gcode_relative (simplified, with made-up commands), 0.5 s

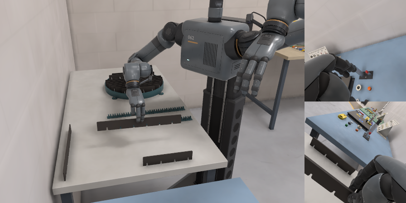R 456 -75 137, 3 6 -100, 52 85 6, 0, tips 16 40 123, 24 55 125, 6 54 124, -13 42 57. L 470 415 454, 0 0 -100, -100 -9 0, 96, tips 17 13 122, 29 -106 123, 6 -107 125, -18 -107 121. Base. Camera 1126 717 725, -62 -65 -44, -73 69 0

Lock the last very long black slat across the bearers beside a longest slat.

T1 G91 G1 X-12.1 Y-119.5 Z-0.7 A-0.3 B0.4 C-13.3 S0.0
